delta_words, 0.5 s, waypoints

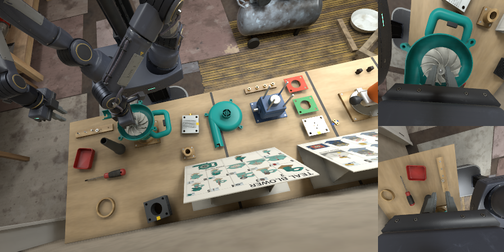R -580 647 302, 0 100 0, -7 0 100, 22. L -306 712 290, 0 100 0, 36 0 -93, 21. Base. Camera 888, -10 93 34, 99 10 0

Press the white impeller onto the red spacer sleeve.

R right 0 L left 1 down 10 close 20 B500500500
